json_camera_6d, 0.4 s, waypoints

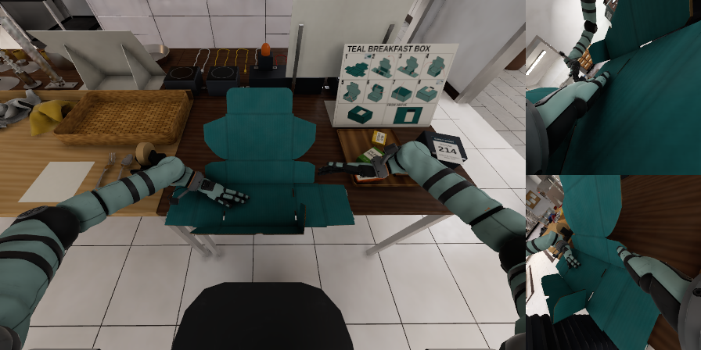R 215 28 575, -75 65 -13, -43 -32 84, 25, tips 46 87 62, 23 121 81, 4 129 86. L -127 96 675, 35 58 73, -92 6 39, 25, tips 46 -87 63, 23 -120 82, 4 -129 85. Base. Head 0 47. Camera 1350, 0 -57 -82
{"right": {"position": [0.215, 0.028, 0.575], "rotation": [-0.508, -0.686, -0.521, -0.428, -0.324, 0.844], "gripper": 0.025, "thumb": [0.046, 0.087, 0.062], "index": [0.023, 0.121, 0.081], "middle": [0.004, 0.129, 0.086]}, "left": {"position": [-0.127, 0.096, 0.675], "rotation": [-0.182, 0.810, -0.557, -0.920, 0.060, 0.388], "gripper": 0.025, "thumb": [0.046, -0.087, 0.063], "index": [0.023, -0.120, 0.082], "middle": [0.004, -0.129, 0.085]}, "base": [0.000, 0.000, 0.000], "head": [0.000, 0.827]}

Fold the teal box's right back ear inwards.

{"right": {"position": [0.181, 0.000, 0.607], "rotation": [-0.515, -0.688, -0.512, -0.416, -0.321, 0.851], "gripper": 0.025, "thumb": [0.048, 0.087, 0.063], "index": [0.022, 0.120, 0.082], "middle": [0.004, 0.129, 0.085]}, "left": {"position": [-0.131, 0.105, 0.684], "rotation": [-0.190, 0.805, -0.562, -0.938, 0.021, 0.347], "gripper": 0.010, "thumb": [0.046, -0.087, 0.063], "index": [0.020, -0.111, 0.091], "middle": [0.008, -0.106, 0.103]}, "base": [0.000, 0.000, 0.000], "head": [0.000, 0.827]}
